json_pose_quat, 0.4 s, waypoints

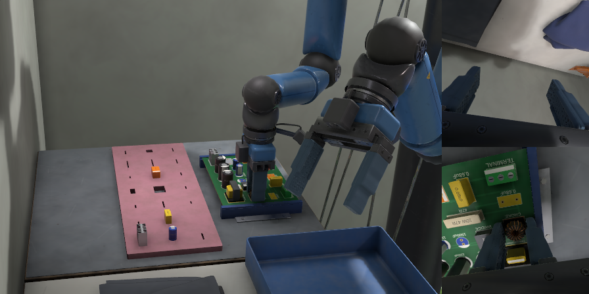R 361 -76 41, 0 0 -100, 37 93 0, 31. L 607 379 315, 65 20 -73, -7 98 20, 94. Base. Camera 1129 908 700, -52 -75 -41, -83 55 3
{"right": {"position": [0.361, -0.076, 0.041], "rotation": [0.000, -0.187, -0.982, 0.000], "gripper": 0.031}, "left": {"position": [0.607, 0.379, 0.315], "rotation": [0.349, 0.001, 0.931, 0.108], "gripper": 0.094}, "base": [0.000, 0.000, 0.000]}

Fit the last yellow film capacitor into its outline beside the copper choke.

{"right": {"position": [0.361, -0.076, 0.043], "rotation": [0.000, -0.186, -0.983, 0.000], "gripper": 0.039}, "left": {"rotation": [0.350, 0.001, 0.931, 0.107]}}
